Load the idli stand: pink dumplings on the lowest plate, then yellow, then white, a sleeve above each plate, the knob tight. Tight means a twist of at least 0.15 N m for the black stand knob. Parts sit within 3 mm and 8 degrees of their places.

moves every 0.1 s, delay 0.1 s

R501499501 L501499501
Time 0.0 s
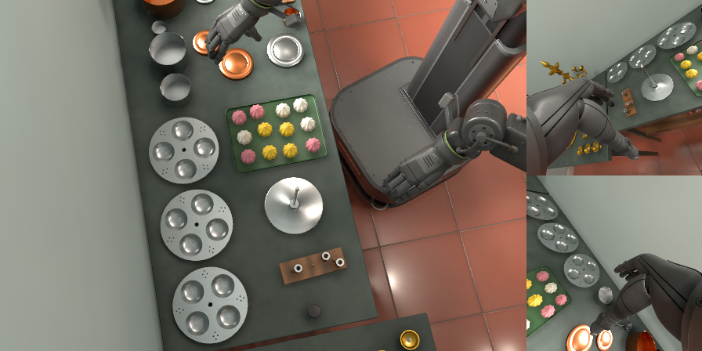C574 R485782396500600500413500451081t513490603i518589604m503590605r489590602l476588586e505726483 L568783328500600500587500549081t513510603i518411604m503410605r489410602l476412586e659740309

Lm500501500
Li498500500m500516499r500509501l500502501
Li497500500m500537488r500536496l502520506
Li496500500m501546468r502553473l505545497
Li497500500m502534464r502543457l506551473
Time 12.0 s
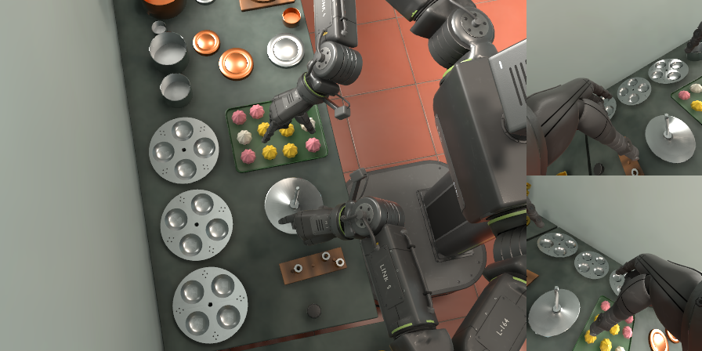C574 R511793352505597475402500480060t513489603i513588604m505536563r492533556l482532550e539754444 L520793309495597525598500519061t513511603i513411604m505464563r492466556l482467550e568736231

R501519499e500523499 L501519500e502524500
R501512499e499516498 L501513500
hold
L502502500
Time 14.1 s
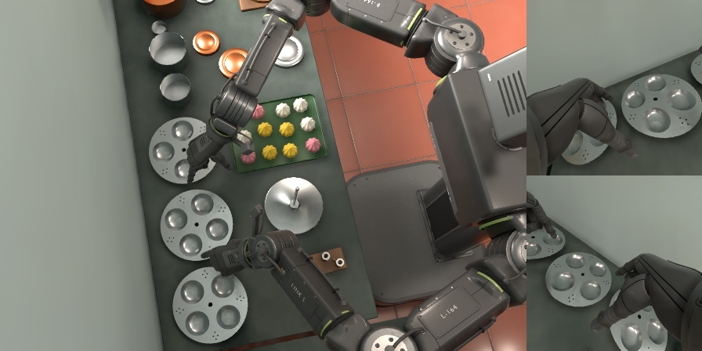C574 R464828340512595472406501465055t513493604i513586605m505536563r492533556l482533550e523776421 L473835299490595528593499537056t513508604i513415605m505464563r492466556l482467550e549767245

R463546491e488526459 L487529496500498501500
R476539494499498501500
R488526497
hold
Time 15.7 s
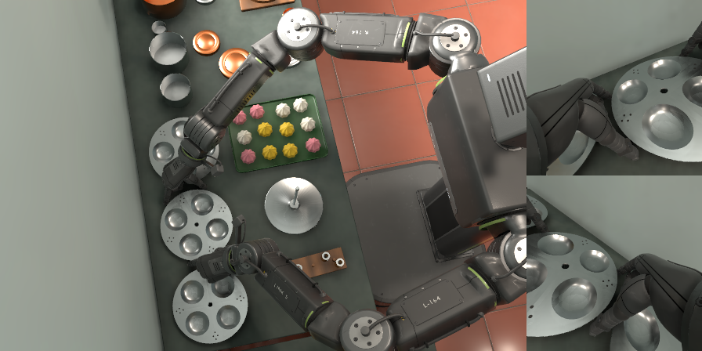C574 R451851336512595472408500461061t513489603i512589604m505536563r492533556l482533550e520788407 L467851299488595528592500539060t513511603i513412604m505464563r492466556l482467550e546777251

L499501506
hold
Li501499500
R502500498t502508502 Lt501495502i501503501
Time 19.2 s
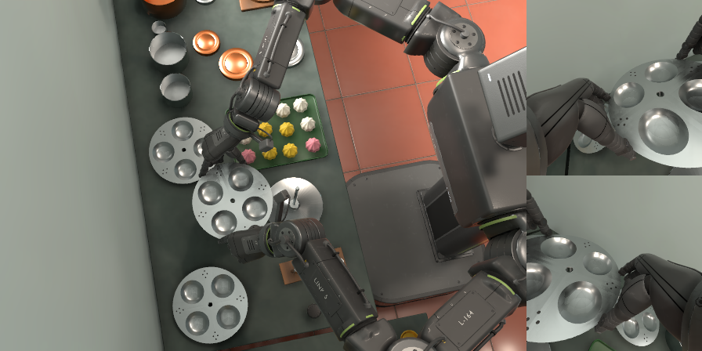C574 R481809341507595470404499474055t507494604i510587604m505536558r492534551l482533546e529766431 L491809305491595530596500528056t509509603i510416605m505464558r492466551l482466546e559751237

R561472511500505499500 L555471512500506500500e520482487
R564478511500504500500 L557478513500506499500e518485489
R564485511500504500500 L557485513500505499500e515489491
R558497510 L552498512500505499500e510495493
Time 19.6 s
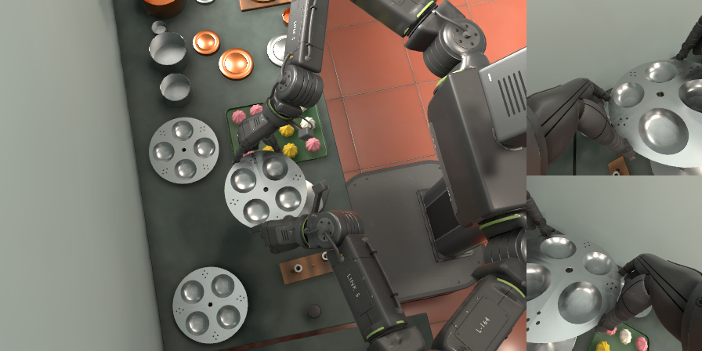C574 R500802345506595470402499479055t507494604i510587604m505536558r492534551l482533546e534762438 L508802309493595530598500522056t509509603i510416605m505464558r492466551l482466546e565746232

R548507508500502499500 L544507511e504501496
R533513505 L530513508e500504498
R519514502 L518514505
R510511500 L509510503
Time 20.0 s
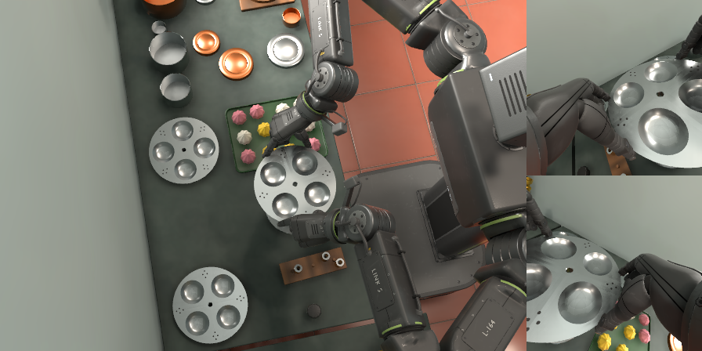C574 R512805347505595469402500481055t507494604i510587604m505536558r492534551l482533546e537763441 L519805311494595530598500520056t509509603i510416605m505464558r492466551l482466546e566746231

R505506499
hold
hold
hold
hold
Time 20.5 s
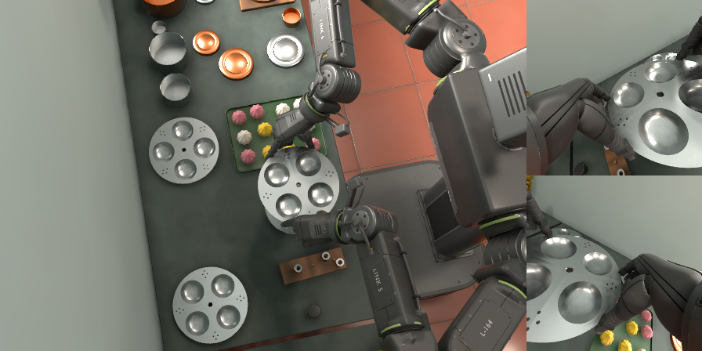C574 R513806347506595470402500481055t507494604i510587604m505536558r492534551l482533546e537764441 L520806311494595530598500520056t509509603i510416605m505464558r492466551l482466546e566747231

R500502498501500500500 L500502501
R500505498 L499506501
R500508498 L500509501501501499500
R501510498500500499500 L500511501
R501510498 L501511501
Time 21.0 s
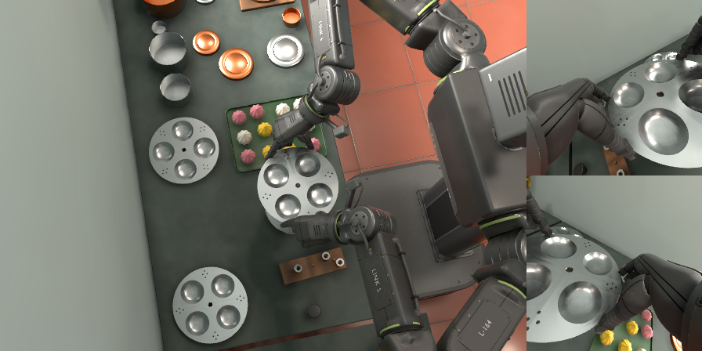C574 R513808347506595471402500481055t507494604i510587604m505536558r492534551l482533546e536765441 L520808311495595531598499519056t509509603i510416605m505464558r492466551l482466546e565749231

R501510498 L501509501
Re498500498 L501506502
hold
R502501499
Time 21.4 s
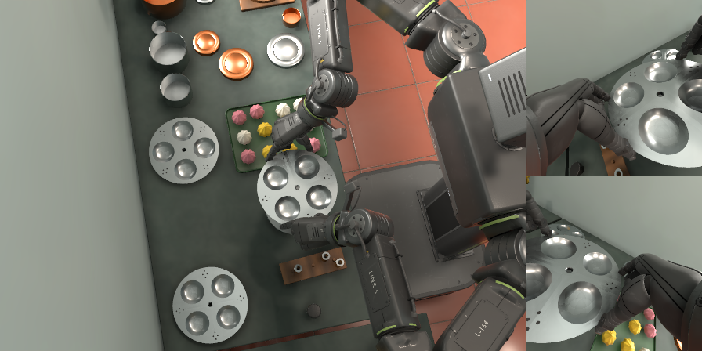C574 R513811347507595470402501481055t507494604i510587604m505536558r492534551l482533546e536765441 L520811311495595531598498519057t509509603i510416605m505464558r492466551l482466546e564750231

hold
hold
hold
R502506498 L501506501
R502514499500501501500 L501514501500502501500
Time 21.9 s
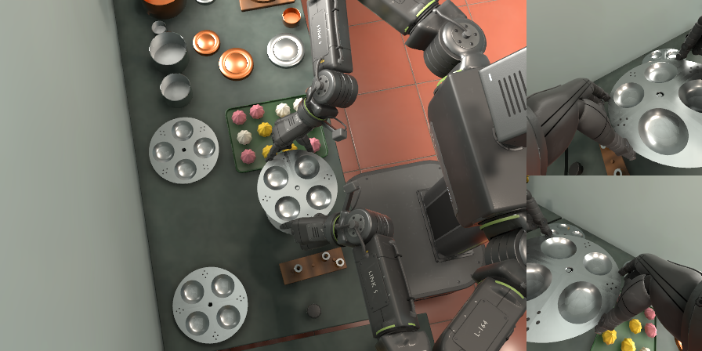C574 R513812347507595470402501481055t507494604i510587604m505536558r492534551l482533546e536766441 L520812311495595531598499519056t509509603i510416605m505464558r492466551l482466546e564751231

R503526499500502501500 L500527501500503500500
R504537499500504500500 L499537501500504500500e491522503
R504544499500504500500 L498544501500505500500e490526504
R505547499500505500500 L498547501500505501500e490528504
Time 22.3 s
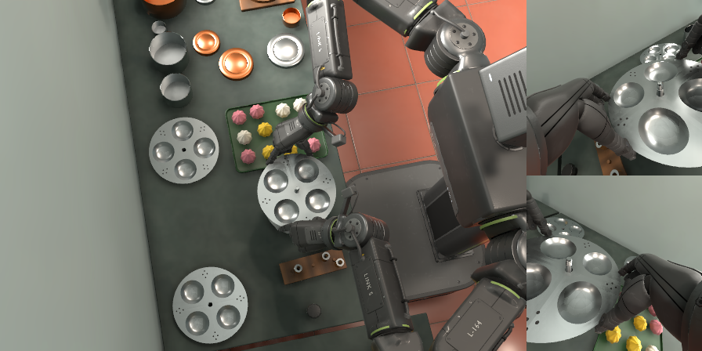C574 R513822347506595470401501485055t507494604i510587604m505536558r492534551l482533546e535771440 L519822311496595531599498516056t509509603i510416605m505464558r492466551l482466546e562757231

R505548499500505500500 L498548501500505501500
R505548499500505500500 L498548501500505500500
R505545499e496524491 L499544502500505500500
R504539499500503501500 L500539502
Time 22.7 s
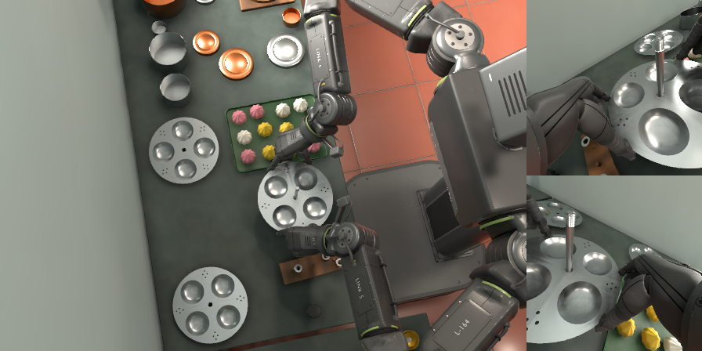C574 R514837347504595470401501490055t507494604i510587604m505536558r492534551l482533546e534780437 L518837311498595531599499511056t509509603i510416605m505464558r492466551l482466546e560767232

R503528499 L501529502
R502519499 L501519501
R501510503t505505501i502498501m500500501l500500501 L502510496t504496502i503502501m500500501r500500501l501500501
R501505508499500500500t505501501i502499501m500500503r500500502 L502505492t503498501i502500500m500500503r500500502l501501502
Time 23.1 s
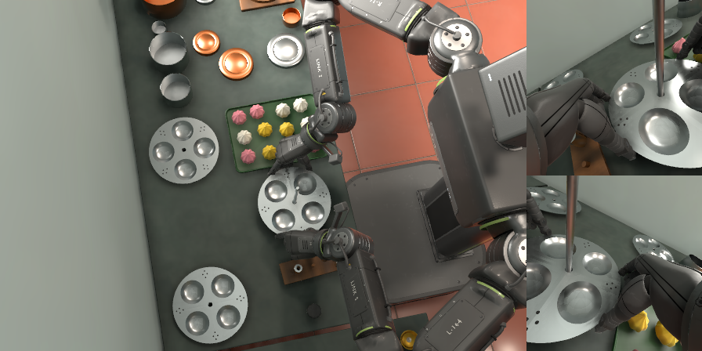C574 R514845348503595470400501491054t508495604i511586604m505536558r492534551l482533547e534784436 L518845310498595531600499509056t510509604i511416605m505464558r492466551l482466546e559772232

R500502513t505498500m500500504r500499503l500500502 L503502488t503499501i502498500m500500504l500501503
R500500516500500500500i501500500 L503500485i501497499r500500502l500501502e510495490
R497493516502498501500r500500502 L502493483m500500502r500500502
R494485516504495502500t500503500i500499500m500500501l501499502 L500483480501500501500t500497500i500501500r500501502l500500501
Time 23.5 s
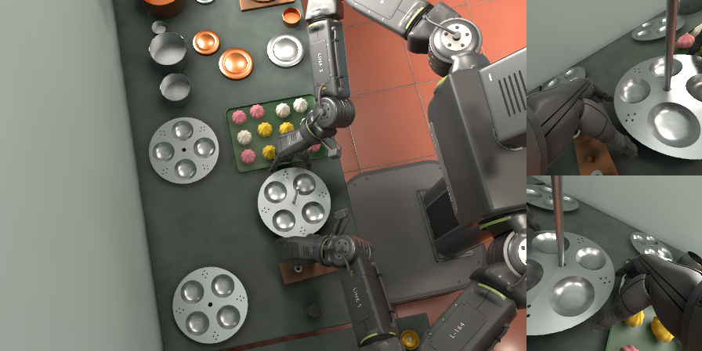C574 R514845352503595470400501491054t513493604i512584605m505536562r492534554l482533548e537783441 L518845306498595531600499509054t513507604i513417606m505464562r492466554l482467549e563771229

R488481513508490503500t500509500i500494500r500500501 L498471472504498501500t500491500i500506499
R484481510511486505500t500513500i500491499e501478504 L496463462506496501500t500487500i500508499r500500501
R479483506514483506500t500512500i500494499 L495460453509495502500t500488500i500507499
R477485503515481507500t500510500i500497498 L495462447510494502500t500488500i500508500
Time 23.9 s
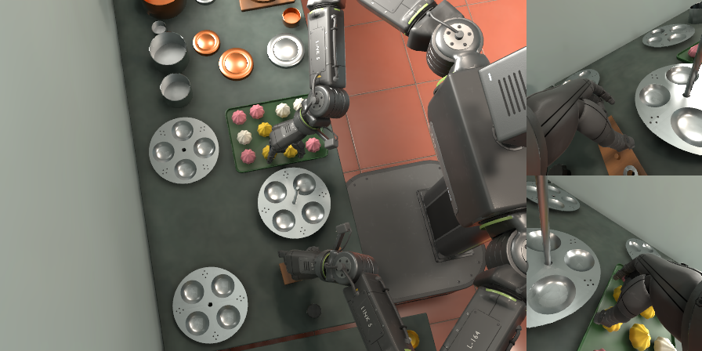C574 R509839356502598480403498478037t513505604i513573606m505536562r492534555l482532550e538777443 L517835296496593536599499512037t513495605i513426605m505464562r492466555l482467550e574765220

R476487502516480507500t500505500i500494499 L497464444510494502500t500488500i500512500e564496472
R475487501515480507500t500504500i500496500 L498467444509494502500t500490500i500511500e562501477
R475488501515481507500i500495500 L499472452507496502500t500499500i500501500e553506483
R475488501515481507500t500503500i500496500m500500499r500500499l500500499 L498478463t500496499i500503499m500500498r500500498l500500499
